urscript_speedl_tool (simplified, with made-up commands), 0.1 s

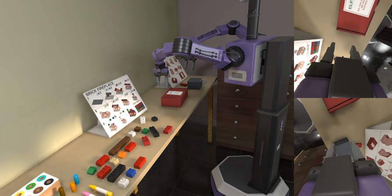R 312 413 1685, -12 99 6, -82 -13 55, 50. L 68 433 1384, 6 99 12, 93 -1 -37, 50. Base. Camera 624, -4 36 93, 99 10 0

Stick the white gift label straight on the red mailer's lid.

halt
